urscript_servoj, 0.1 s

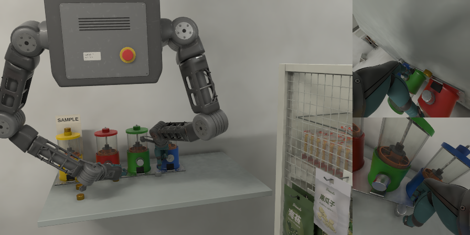R joints -11 18 -27 99 -17 -54 51, 416 -179 57, 0 1 -100, 98 -18 0, 30, tips 15 16 124, 15 77 125, 6 44 74, -10 40 66. L joints 17 31 -98 86 -81 -56 13, 347 52 82, 100 9 2, -9 90 42, 96, tips 15 12 123, 24 -106 124, 6 -106 126, -10 -40 66. Torso joints 576. Base. Camera -1067 -79 572, 97 -12 -19, -13 -99 -3
servoj([-0.1916, 0.3199, -0.4742, 1.7290, -0.2979, -0.9360, 0.8854]) # right
rq_move(177) # right
set_thumb([0.015, 0.016, 0.124]) # right
set_index([0.015, 0.077, 0.125]) # right
set_middle([0.006, 0.044, 0.074]) # right
set_ring([-0.010, 0.040, 0.066]) # right
servoj([0.2993, 0.5391, -1.7064, 1.4934, -1.4197, -0.9815, 0.2329]) # left
rq_move(0) # left
set_thumb([0.015, 0.012, 0.123]) # left
set_index([0.024, -0.106, 0.124]) # left
set_middle([0.006, -0.106, 0.126]) # left
set_ring([-0.010, -0.040, 0.066]) # left
set_torso([0.576])
set_base([0.000, 0.000, 0.0000])

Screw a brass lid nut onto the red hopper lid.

rq_move(176) # right
set_middle([0.006, 0.043, 0.074]) # right
set_ring([-0.010, 0.040, 0.065]) # right
servoj([0.2911, 0.5351, -1.6999, 1.4893, -1.4197, -0.9960, 0.2546]) # left
set_thumb([0.015, 0.004, 0.124]) # left
set_index([0.024, -0.101, 0.125]) # left
set_middle([0.006, -0.101, 0.126]) # left
set_ring([-0.010, -0.041, 0.066]) # left
